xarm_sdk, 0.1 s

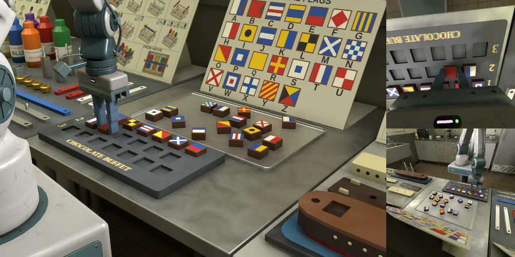R 403 256 34, 1 0 -100, -10 100 0, 29. Camera -62 -542 423, 61 68 -41, 74 -67 -2
arm.set_servo_cartesian([403.0, 255.6, 33.7, -179.9, 0.5, -174.3])
arm.set_gripper_position(221)

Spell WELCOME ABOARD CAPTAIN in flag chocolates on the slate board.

arm.set_servo_cartesian([403.0, 254.8, 33.6, -179.9, 0.5, -174.3])
arm.set_gripper_position(337)
